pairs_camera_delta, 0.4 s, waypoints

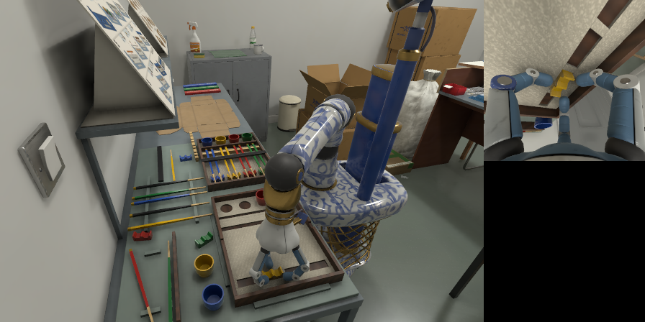R 71 259 595, -4 95 32, 24 32 -92, 40, tips 0 -28 133, 24 14 133, -25 14 133. Base. Camera 569, 0 -84 -54

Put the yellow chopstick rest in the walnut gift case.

position x=+0 y=+0 z=-2 grip=+2 thumb thumb_x=+0 thumb_y=-2 thumb_z=-1 index index_x=+0 index_y=+0 index_z=+0 middle middle_x=+0 middle_y=+0 middle_z=+0 | base forward=+0 left=+0 turn_left=+0.0
